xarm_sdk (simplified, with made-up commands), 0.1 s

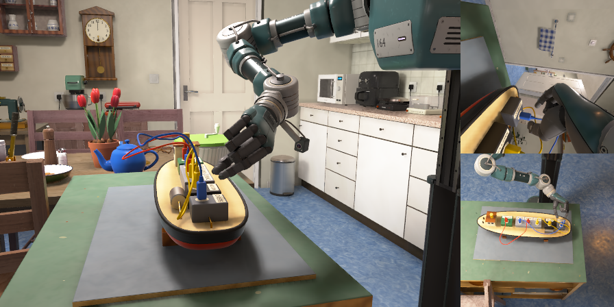R 440 109 986, 80 17 -58, -15 99 7, 18, tips 15 24 124, 15 70 126, 7 44 74, -10 40 66, -22 39 59. Camera 496 734 1136, -11 -98 -19, -99 11 0
arm.set_servo_cartesian([439.8, 108.7, 985.5, 172.7, 54.3, -177.1])
arm.set_gripper_position(163)
arm.move_thumb(15.3, 23.7, 124.2)
arm.move_index(15.4, 70.4, 125.5)
arm.move_middle(6.6, 43.7, 74.0)
arm.move_ring(-9.7, 40.2, 66.0)
arm.move_little(-21.6, 39.1, 59.0)

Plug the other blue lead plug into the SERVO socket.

arm.set_servo_cartesian([412.2, 103.7, 1012.3, 172.8, 54.3, -177.1])
arm.set_gripper_position(230)
arm.move_thumb(15.6, 18.7, 124.1)
arm.move_index(15.3, 75.3, 125.5)
arm.move_middle(6.6, 43.7, 74.1)
arm.move_ring(-9.7, 40.5, 66.0)
arm.move_little(-21.3, 39.1, 58.3)
